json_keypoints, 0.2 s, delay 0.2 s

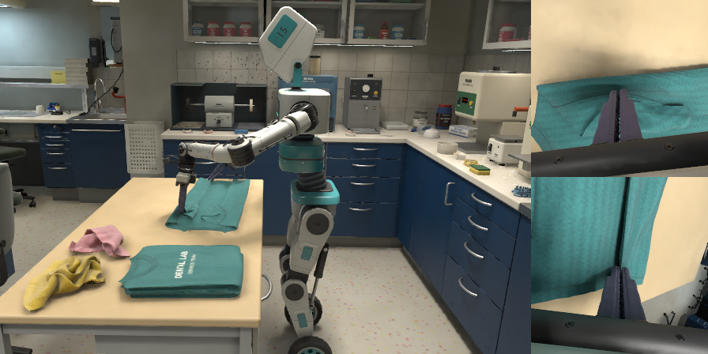R 481 -280 825, 64 0 -77, 77 0 64, 3. L 546 215 830, 14 -1 -99, 0 -100 1, 3. Base. Camera 203 1936 1442, 0 -97 -26, -100 0 2
{"right": {"points": [404.5, -279.5, 917.6, 472.6, -279.7, 818.1, 489.9, -279.6, 832.5]}, "left": {"points": [528.9, 216.0, 948.6, 545.9, 203.7, 829.9, 545.9, 226.8, 829.7]}, "base": [0.0, 0.0, 0.000]}

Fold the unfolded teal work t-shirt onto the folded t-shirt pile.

{"right": {"points": [405.8, -278.6, 918.0, 463.4, -279.5, 810.7, 496.1, -279.6, 836.3]}, "left": {"points": [532.1, 215.1, 943.8, 549.1, 187.9, 824.9, 549.2, 243.0, 825.1]}, "base": [-0.1, 0.0, 0.000]}
